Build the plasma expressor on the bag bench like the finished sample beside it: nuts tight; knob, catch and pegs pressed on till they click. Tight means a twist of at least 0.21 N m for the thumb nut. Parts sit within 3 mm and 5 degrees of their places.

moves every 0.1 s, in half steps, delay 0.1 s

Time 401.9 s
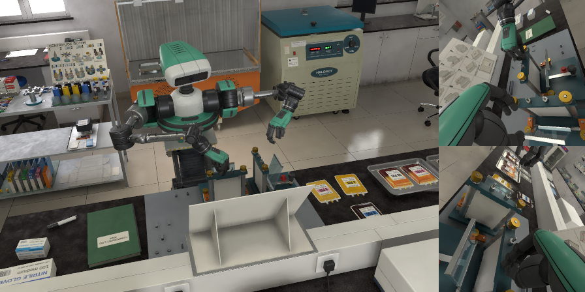C532 R490745588500600500600500495000t515544623i524548625m507549624r490542558l479541552e384707605 L552721616500600500574500568034t515478624i524428625m506429625r490460566l479461559e576705705

Rt500487501i501513501m500514501r500499504l500499503
Rt500487501i501515501m500513501l501498505
Ri501514500r500500502
Rt500492501i500511500m500504500r500500502
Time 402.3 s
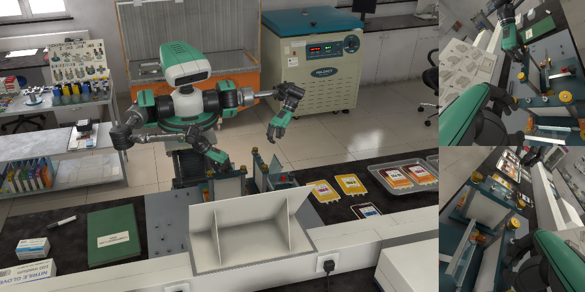C532 R490745588501600500600499495011t515534624i524559625m506562625r490541562l479539557e384707605 L552720616500600500574500568034t515478624i524428625m506429625r490460566l479461559e576705705

Rt500493501i500508500r500500502l500500502
R498504499t500493501i500501500m500501500r500500502
R498496499t500493501i500497500r500500502
R498488499t500503500i499499500m500498499r500499501
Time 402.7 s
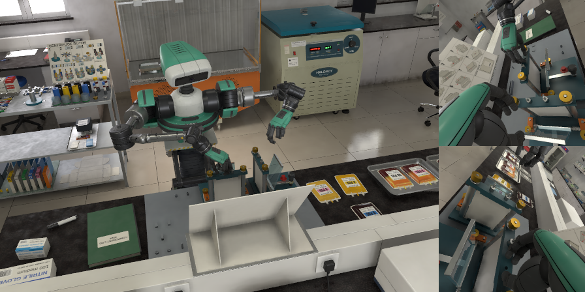C532 R490745588500600500600500495020t515531624i524567625m506564625r490541564l479539560e385707605 L552720616500600500574500568034t515478624i524428625m506429625r490460566l479461559e576705705

R500486500t501515497i499496499m500494498r500500498l500500498
Rt502524493i499493498m500490497r500500497l501500497
Rt500496501i501500501m500502501r500500501l501500500
Ri501502501r500500502l500500502
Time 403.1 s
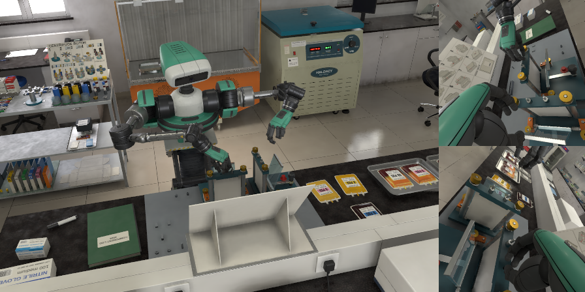C532 R490743588500600500600500495000t516545620i523561624m506557623r490541563l479539558e385706605 L552720616500600500574500568034t515478624i524428625m506429625r490460566l479461559e576705705

Rl500500502
R500488500r500500501
R500468500e502480501
R499454497500502500500
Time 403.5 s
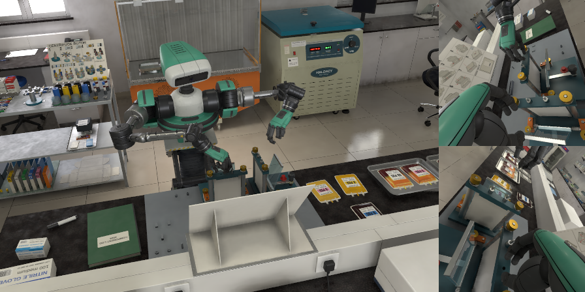C532 R490742588500600500600500495019t515530624i524564625m506564625r490541565l479539560e385706605 L552720616500600500574500568034t515478624i524428625m506429625r490460566l479461559e576705705

R498454490
R497468489500504500500
R497484492
hold
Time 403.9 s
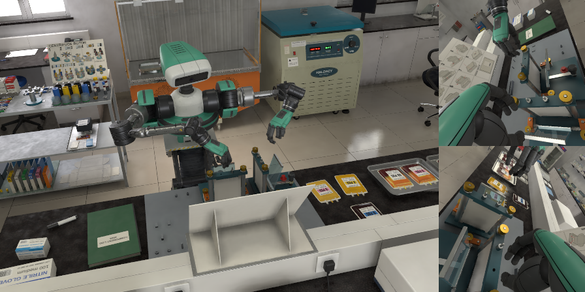C532 R490734586500600500600500493019t515530624i524564625m506564625r490540566l479539560e386702605 L552720616500600500574500568034t515478624i524428625m506429625r490460566l479461559e576705705

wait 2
Rt500499500i500502501m500499500
Rt500490502i499512503m499493496
Rt500476502i498527502m499482477
R500500500t500465500i496531500m500481461
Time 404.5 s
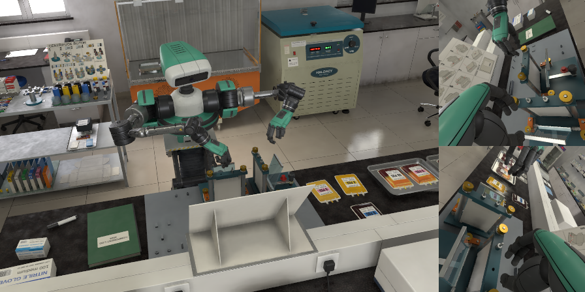C532 R490734586500600500600500493026t515525626i524572627m505559622r490540566l479539560e385702605 L552720616500600500574500568034t515478624i524428625m506429625r490460566l479461559e576705705

Rt501471497i493528496m501489458
Rt500480496i494516496m501498477
Ri495507497m500499491
Rm500500495
